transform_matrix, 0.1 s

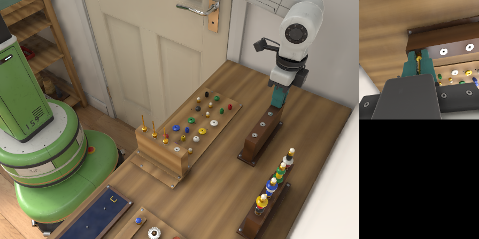R 904 244 102, 0 0 -100, -7 -100 0, 11. Base. Camera 1015 -381 688, -38 55 -75, 84 54 -3
matrix: 0.998 -0.070 -0.001 0.904 -0.070 -0.998 0.002 0.244 -0.001 -0.002 -1.000 0.102; gripper: 0.011
base: 0.000 0.000 0.000

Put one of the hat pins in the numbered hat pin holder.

matrix: 0.998 -0.070 -0.001 0.904 -0.070 -0.998 0.001 0.244 -0.001 -0.001 -1.000 0.102; gripper: 0.026
